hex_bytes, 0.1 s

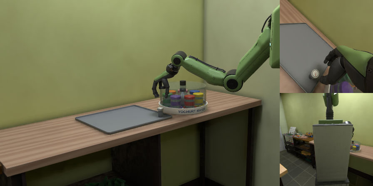R 102 375 1709, 1 100 0, -77 0 63, 43, tips 15 18 124, 24 76 125, 6 76 126, -10 40 66. Base. Camera 496, -1 21 98, 100 3 0

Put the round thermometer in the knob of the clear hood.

81C8028507F77FF7EF8CE800800800800800800800800800800800800800800800
